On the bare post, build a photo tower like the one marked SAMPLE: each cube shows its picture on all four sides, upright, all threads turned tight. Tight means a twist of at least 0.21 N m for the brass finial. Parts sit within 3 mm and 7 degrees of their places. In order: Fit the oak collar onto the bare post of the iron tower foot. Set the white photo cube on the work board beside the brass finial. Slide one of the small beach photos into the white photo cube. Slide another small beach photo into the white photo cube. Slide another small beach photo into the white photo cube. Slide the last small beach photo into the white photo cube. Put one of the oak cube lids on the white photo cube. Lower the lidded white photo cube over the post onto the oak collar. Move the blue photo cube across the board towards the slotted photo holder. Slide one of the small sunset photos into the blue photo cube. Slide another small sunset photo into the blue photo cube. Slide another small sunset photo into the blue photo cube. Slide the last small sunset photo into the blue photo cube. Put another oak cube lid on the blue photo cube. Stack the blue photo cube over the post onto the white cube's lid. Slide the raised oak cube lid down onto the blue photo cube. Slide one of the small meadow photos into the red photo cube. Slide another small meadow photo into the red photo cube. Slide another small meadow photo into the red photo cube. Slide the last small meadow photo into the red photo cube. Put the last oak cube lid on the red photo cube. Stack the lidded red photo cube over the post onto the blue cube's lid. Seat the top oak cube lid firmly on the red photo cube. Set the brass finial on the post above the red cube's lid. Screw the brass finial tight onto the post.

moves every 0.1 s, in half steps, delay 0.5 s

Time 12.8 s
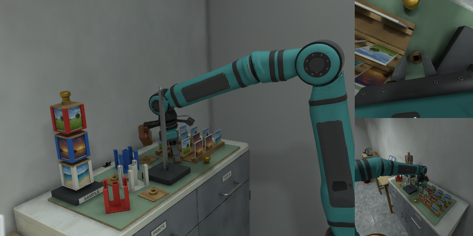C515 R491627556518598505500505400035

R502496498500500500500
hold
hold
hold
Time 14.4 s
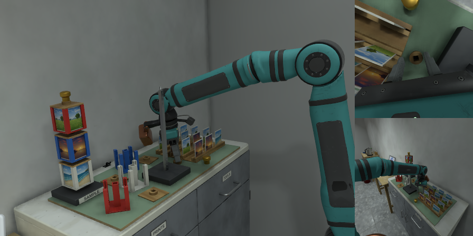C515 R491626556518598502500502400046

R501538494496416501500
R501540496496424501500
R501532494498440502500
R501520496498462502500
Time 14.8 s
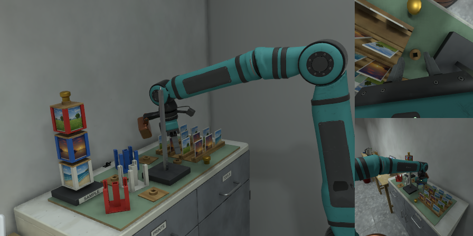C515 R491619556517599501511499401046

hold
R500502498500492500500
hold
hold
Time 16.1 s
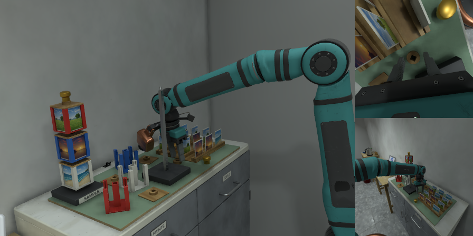C515 R491627555513599508560498420043

hold
R500498498500500500497
hold
hold
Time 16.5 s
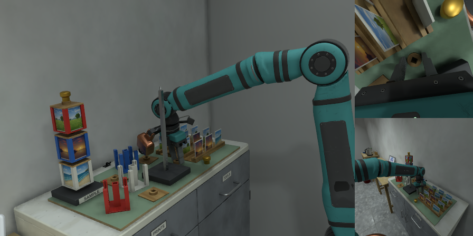C515 R491630556514599510560500420037

R502498498
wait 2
R502466498500502500500
R506432493500510500500
R517398479500536500500
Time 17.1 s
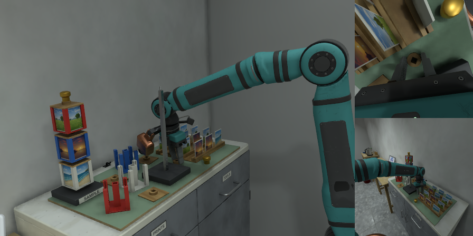C515 R491630556514598510560500420034

R530382464500568500500
R544382448500598500500
R550390437500618500500
R554396432500628500500
R552400429500634500500
R548400430500636500500
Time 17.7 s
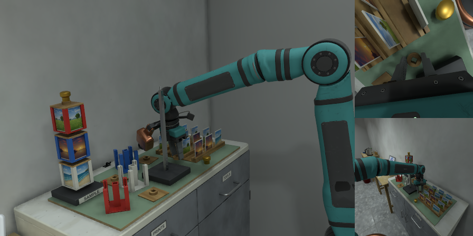C515 R491623555514598510557500418034

R541400433500636500500
R532400437498636500500
R522400443498638500500
R511400449498638500500
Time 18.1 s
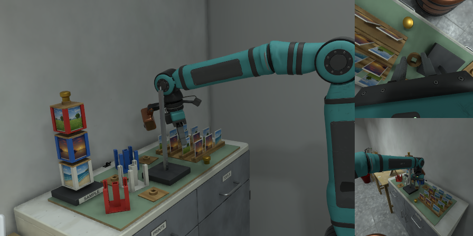C515 R498606547517599501506500400034

R499400455498640500500
R488398461498640500500
R478398467498640500500
R467398472498640500500
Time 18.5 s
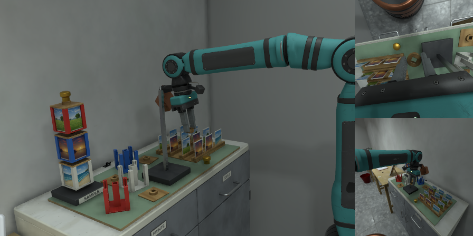C515 R504592537513599490440500420034

R458398479498638500500
R448398485498638500500
R443400490498638500500
R440402491500636500500
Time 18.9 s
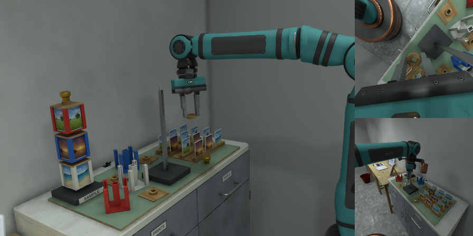C515 R505577530503599483402499480034

R442408494500630502500
R450422495500616502500
R458442495500598502500
R470478498498570502500
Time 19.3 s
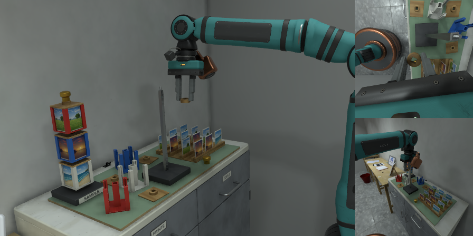C515 R499562527491599485413500550034

R480508498498546502500
R492518498
hold
hold
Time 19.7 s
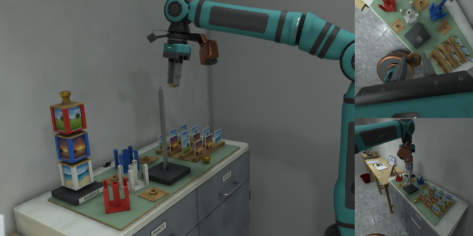C515 R490548526484599495465499594034

hold
hold
hold
R487500503
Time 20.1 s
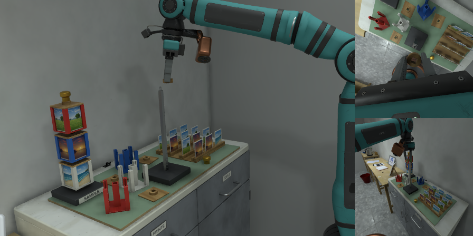C515 R486546525483598499496500600034

R472500506500502500500
R463502509
R464502507
R477510503
R487520501
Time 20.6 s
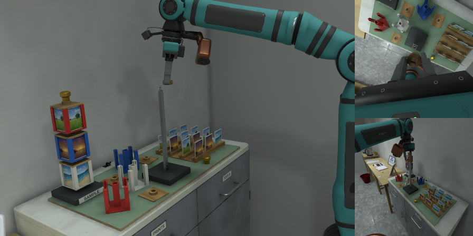C515 R486547525482598499497500600034

R496530499502500500500
R500534500
R502540498
R502542498
